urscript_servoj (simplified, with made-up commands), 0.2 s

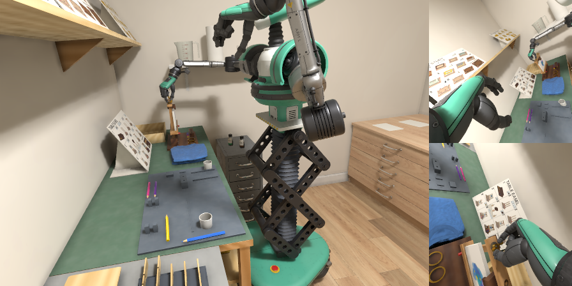R joints 79 86 -71 86 104 -63 -41, 489 -492 1068, 5 -14 -99, 81 58 -5, 7, tips 15 31 124, 15 62 126, 7 44 74, -10 40 66, -21 39 60. L joints 29 58 41 121 117 -99 -8, 301 303 1326, 30 -40 -87, -51 71 -50, 57, tips 15 -11 124, 23 -83 126, 6 -82 126, -10 -40 66, -21 -39 59. Torso joints 322. Base. Camera 488 1039 1315, -16 -93 -34, -98 19 -8
right: servoj([1.3778, 1.4937, -1.2399, 1.5058, 1.8094, -1.0955, -0.7188])
right: rq_move(237)
right: set_thumb([0.015, 0.031, 0.124])
right: set_index([0.015, 0.062, 0.126])
right: set_middle([0.007, 0.044, 0.074])
right: set_ring([-0.010, 0.040, 0.066])
right: set_little([-0.021, 0.039, 0.060])
left: servoj([0.5117, 1.0059, 0.7162, 2.1075, 2.0381, -1.7195, -0.1355])
left: rq_move(104)
left: set_thumb([0.015, -0.011, 0.124])
left: set_index([0.023, -0.083, 0.126])
left: set_middle([0.006, -0.082, 0.126])
left: set_ring([-0.010, -0.040, 0.066])
left: set_little([-0.021, -0.039, 0.059])
set_torso([0.322])
set_base([0.000, 0.000, 0.0000])

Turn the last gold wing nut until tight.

right: servoj([1.3521, 1.5387, -1.2505, 1.5494, 1.8286, -0.9976, -0.6331])
right: rq_move(247)
right: set_thumb([0.019, 0.034, 0.124])
right: set_index([0.015, 0.060, 0.125])
right: set_little([-0.021, 0.040, 0.060])
left: servoj([0.5120, 1.0065, 0.7150, 2.1069, 2.0378, -1.7189, -0.1360])
left: set_little([-0.021, -0.040, 0.059])
set_base([0.000, 0.000, 0.0004])
